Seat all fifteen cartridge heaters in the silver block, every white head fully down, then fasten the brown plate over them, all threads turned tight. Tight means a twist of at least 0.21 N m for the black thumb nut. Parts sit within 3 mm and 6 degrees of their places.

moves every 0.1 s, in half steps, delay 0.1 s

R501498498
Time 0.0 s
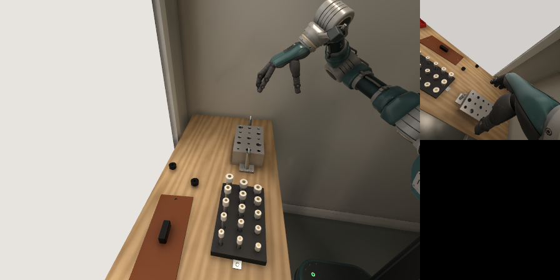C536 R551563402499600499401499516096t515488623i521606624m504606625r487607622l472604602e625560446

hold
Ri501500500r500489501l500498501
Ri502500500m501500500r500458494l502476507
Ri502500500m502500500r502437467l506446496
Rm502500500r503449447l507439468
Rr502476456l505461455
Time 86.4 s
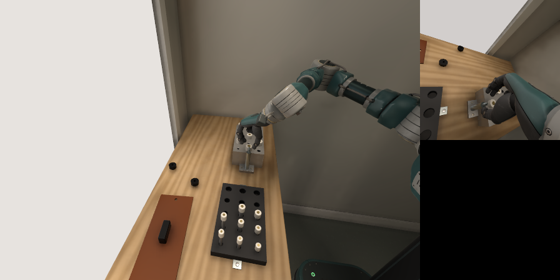C536 R529611388500600500429500571033t515523624i524571625m507571625r490540566l479539560e598565435

R481504393500490500500
R478504392500490500500
R478504392500490500500
R480504391498492501500
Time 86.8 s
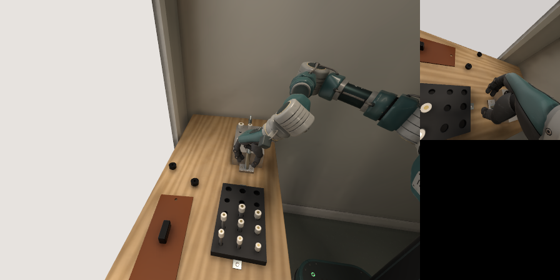C536 R524613365501600501424500565034t515523624i524571625m507571625r490540566l479539560e583564421

R481512395499492502500
R480522400501492502500
R483534417500492500500
R490544443500494500500
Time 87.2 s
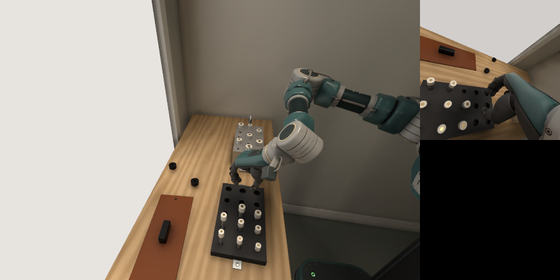C536 R519616346500600500421500561034t515523624i524571625m507571625r490540566l479539560e574565408

R498544469498496501500
R501532489
R503520497500498500500
hold
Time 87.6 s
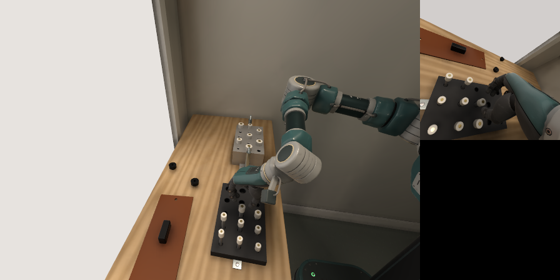C536 R518624341501600500420501559034t515523624i524571625m507571625r490540566l479539560e570569402

hold
hold
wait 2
R499506498t500505500i500495500m499495500
R499514498
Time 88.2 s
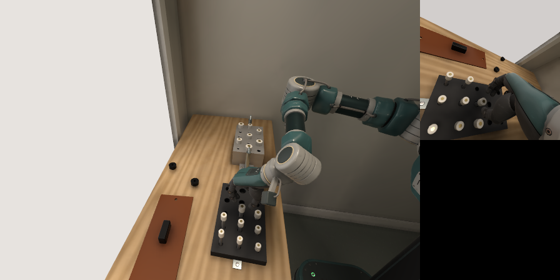C536 R518625341500600500419500559033t515523624i524571625m507571625r490540566l479539560e570569402

R499522496i500495500m500495500
R501528498t500504500i500495500m500495500
R501524498t500504500i500495500m500495500
R501514498t500504500i500495500m500495500
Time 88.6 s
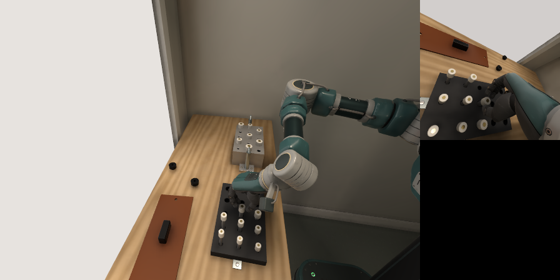C536 R518630341501600500419500559021t515529624i524564625m506564625r490540566l479539560e570572402

R501506498t500504500i500495500m500495500
Rt500504500i500495500m500495500
Rt500499500i500494500m500501500
Rt500505499i500498499m500498499
